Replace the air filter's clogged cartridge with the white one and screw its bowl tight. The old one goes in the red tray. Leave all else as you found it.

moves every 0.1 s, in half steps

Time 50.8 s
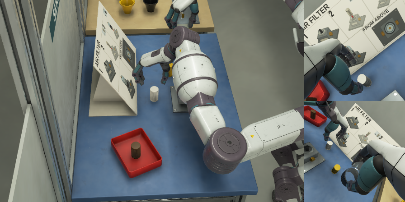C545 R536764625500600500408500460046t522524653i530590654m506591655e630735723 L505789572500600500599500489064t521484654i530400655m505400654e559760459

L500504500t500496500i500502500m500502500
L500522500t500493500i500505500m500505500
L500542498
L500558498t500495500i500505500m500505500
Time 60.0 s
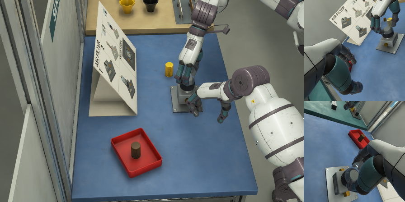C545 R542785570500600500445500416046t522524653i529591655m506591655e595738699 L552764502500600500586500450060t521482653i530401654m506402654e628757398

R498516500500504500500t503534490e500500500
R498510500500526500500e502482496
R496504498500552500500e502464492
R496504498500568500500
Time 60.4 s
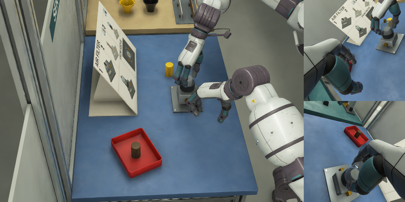C545 R541787570500600500432500427046t522524653i529591655m506591655e595735699 L553764502500600500586500450060t521482653i530401654m506402654e628757398

R494504498502572500500
R494504498502582502500e468474456
R494504498502592502500
R494504498502600502500
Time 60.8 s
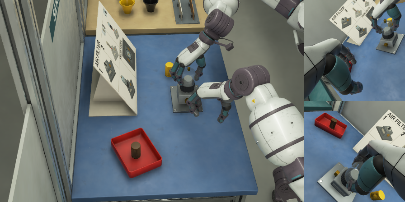C545 R541787569501600499403500474046t522524653i529590655m506591654e590729691 L552764502500600500586500450060t521482653i530401654m506402654e628757398

R494502500502608500500e447448401
R496502500502612500500
R496502500504614500500e448454382
R496502500504612500500e460442378
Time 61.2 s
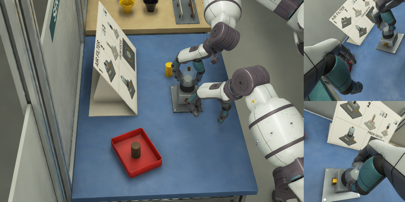C545 R540787569500600498412501547046t522524653i529590655m506591654e580721671 L552764502500600500586500450060t521482653i530401654m506402654e628757398

R498502502504612500500e478424379
R498502502504612500500e492416382
R498502502504614498500e493440398
R498502502502614498500
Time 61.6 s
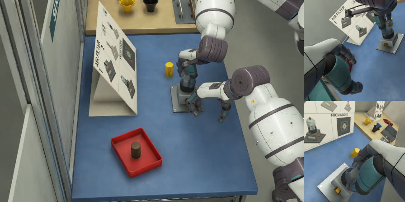C545 R539787570499600499470501595046t522524653i529590655m506591655e577707650 L552764502500600500586500450060t521482653i530401654m506402654e628757398

R500502504502612498500e481506445
R500502504500612498500
R502502502500612498500t502535491m501488497e489512481
R502500502500590498500
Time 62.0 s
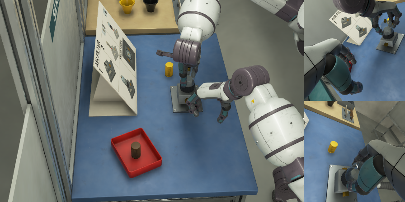C545 R540787571499600500546501589046t522524653i529590655m506591655e574709643 L552764502500600500586500450060t521482653i530401654m506402654e628757398

R502500500500558498500
R502502500500528498500
Rt502533491i500479495
R502500500500502500500
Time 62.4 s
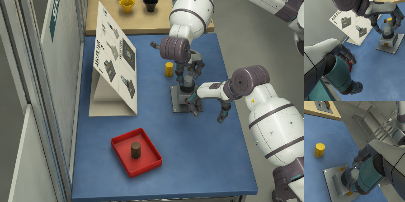C545 R540787571500600500568500573046t521524653i529590655m506591655e574709643 L552764502500600500586500450060t521482653i530401654m506402654e628757398

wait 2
Rt501522495i499486497m501492498
R500498498t500505500i500497500m500498500
Rt500499500i500501500m500501500
hold
R500500500i500501500m500501500
Rt500499500
Rt500497500i500503500m500503500
R500500500500494500500t500493499i500507499m500507499
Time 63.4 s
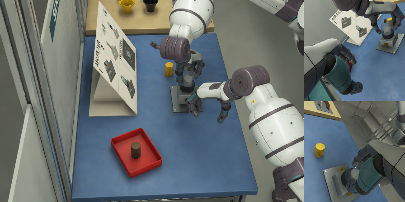C545 R540787571500600500568500573052t521521653i530593655m506594655e574709643 L552764502500600500586500450060t521482653i530401654m506402654e628757398

R500500498500456500500t500495500
R500500496500414500500t500498500i500503499m500503499e504492500
R500498494500390500500m500499500
R500498496500386500500i500499500e515482523
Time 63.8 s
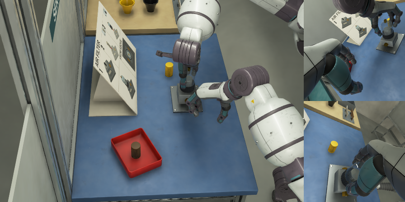C545 R539787570500600500527500596062t521517653i530599654m506600654e574709643 L552764502500600500586500450060t521482653i530401654m506402654e628757398

R500498498500384502500t500501500
R500498498500384502500
R502500498500384502500e528496575
R502500498500384502500
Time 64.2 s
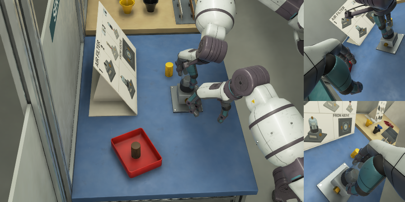C545 R539787570501600500450500586061t521517653i530598654m506598654e578707653 L552764502500600500586500450060t521482653i530401654m506402654e628757398

R504498498498384502500e541510604
R504498498498384500500
R504498500498384500500e548542626
R504500502496386500500
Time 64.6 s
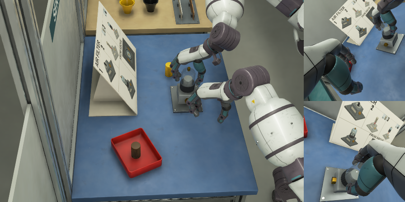C545 R540787569501600502403500524061t521517653i530598654m506598654e586711674 L552764502500600500586500450060t521482653i530401654m506402654e628757398

R504500504496392500500e552558614
R504500504496398500500
R502500502496406500500
R500500502496416498500e529552561
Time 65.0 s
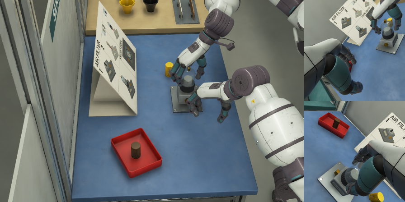C545 R541787569500600502411501454061t521517653i530598654m506598654e594722692 L552764502500600500586500450060t521482653i530401654m506402654e628757398

R498500504496422498500
R500500504496434498500t500504500i500496500m500496500
R500500502496452500500t500507500i500493500m500493500
R498500502498472500500t500510500i500490500m500490500
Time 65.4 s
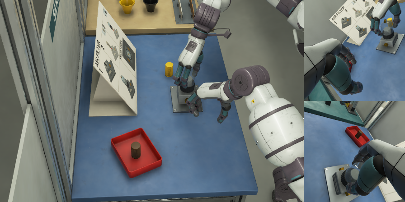C545 R541787570499600501440500420054t521520653i530595654m506595654e596730698 L552764502500600500586500450060t521482653i530401654m506402654e628757398

R500500500498488498500t500502500i500498500m500498500
Rt500509499i500496499m500499499
R500500500t501523495i499488497m500495497
R498500500500518500500t503535490i499479495m500490496e504478496
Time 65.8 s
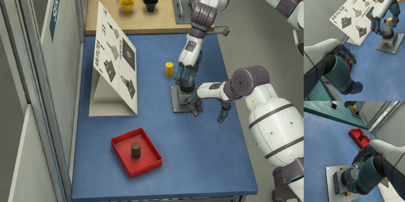C545 R541787570500600500445500417048t522523653i530591654m506592654e596732699 L552764502500600500586500450060t521482653i530401654m506402654e628757398

R498500498500546500500t503534491m500490497e497482490
R498498496500568502500t502535490i499477495m501487497e483508485
R498500496500580502500e465532472
R496500496500590500500
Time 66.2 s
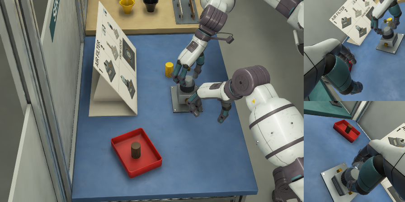C545 R541787570500600500416500445046t521525653i530591654m505592654e594733696 L552764502500600500586500450060t521482653i530401654m506402654e628757398

R496500496500596500500
R496498498502602502500
R496498498504610502500
R494500498504616500500e440448381
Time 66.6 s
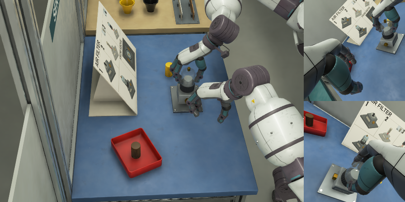C545 R541787569500600498401501512046t521525653i530591654m506591654e584726682 L552764502500600500586500450060t521482653i530401654m506402654e628757398

R496500498504618500500e450438374
R496498500504620500500e466424374
R496498502504620500500e482416375
R498498502504620500500e490426386
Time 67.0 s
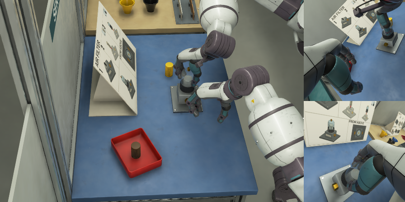C545 R540787570500600498441501581046t521524653i530590654m506591654e577713658 L552764502500600500586500450060t521482653i530401654m506402654e628757398

R498498504504620498500e499432396
R498498504502620498500e498456418
R500498504502620498500e493482442
R502498504500620498500
